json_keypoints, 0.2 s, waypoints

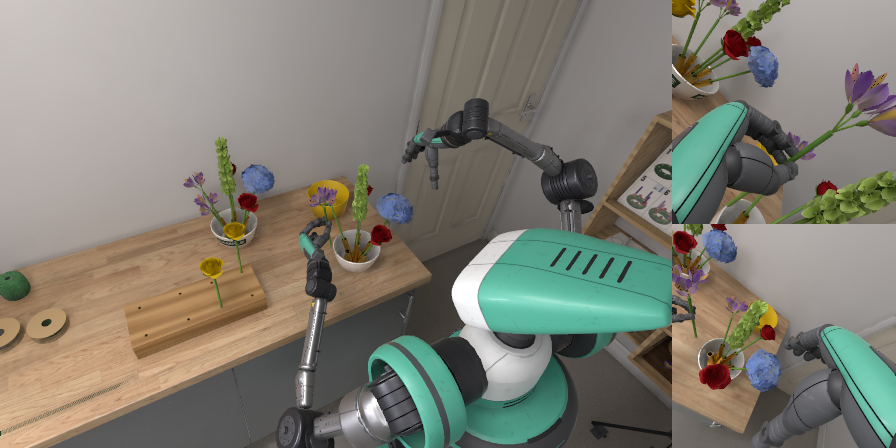R 437 -98 487, 0 0 -100, 100 0 0, 96, tips 15 -12 123, 21 106 124, 4 106 125, -13 107 122, -28 104 102. L 578 86 261, 52 -85 7, -85 -52 4, 2, tips 15 -37 124, 24 -54 125, 6 -55 125, -10 -42 57, -22 -42 52. Base. Camera -185 508 1091, 62 -37 -69, -47 -88 5
{"right": {"points": [437.2, -98.2, 606.8, 379.0, -98.3, 486.9, 495.0, -98.2, 486.7], "thumb": [15.0, -12.0, 123.1], "index": [21.1, 105.7, 124.2], "middle": [4.0, 106.3, 125.3], "ring": [-12.5, 106.7, 121.6], "little": [-28.1, 104.4, 102.2]}, "left": {"points": [514.8, 187.5, 252.2, 568.2, 79.8, 261.3, 587.0, 91.3, 260.4], "thumb": [14.8, -37.5, 124.5], "index": [23.8, -54.2, 125.5], "middle": [5.7, -54.7, 125.3], "ring": [-10.3, -41.9, 57.0], "little": [-21.7, -41.8, 51.8]}, "base": [0.0, 0.0, 0.000]}

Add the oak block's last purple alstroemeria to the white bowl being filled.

{"right": {"points": [436.1, -98.7, 607.8, 378.0, -98.6, 487.8, 494.0, -98.6, 487.7]}, "left": {"points": [509.1, 137.1, 209.3, 566.0, 32.0, 223.6, 582.8, 42.7, 222.0], "thumb": [15.9, -46.6, 121.6], "index": [22.7, -49.5, 123.8], "middle": [6.2, -51.3, 124.0], "ring": [-9.6, -41.2, 58.2], "little": [-21.2, -41.8, 51.6]}, "base": [-0.2, 0.4, 0.001]}
